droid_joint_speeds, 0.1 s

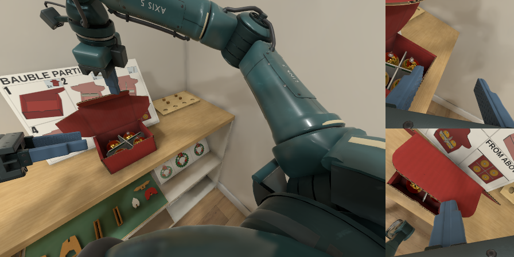R joints 116 22 -84 86 -84 97 7, 502 -56 1069, 33 4 -94, 81 -52 26, 0. L joints 39 31 -16 123 -88 75 -3, 410 55 1007, 17 -93 -32, -92 -27 27, 70. Torso joints 269. Base. Camera 100 -47 1208, 65 -42 -63, -55 -84 0

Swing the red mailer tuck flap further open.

[0.08, -0.31, 0.03, -0.80, 0.14, 0.25, -0.46, 1.00, 0.97, -0.04, -0.38, -0.60, 0.16, 0.67, -0.02, 0.69, 0.000, 0.000, 0.000, 0.00]
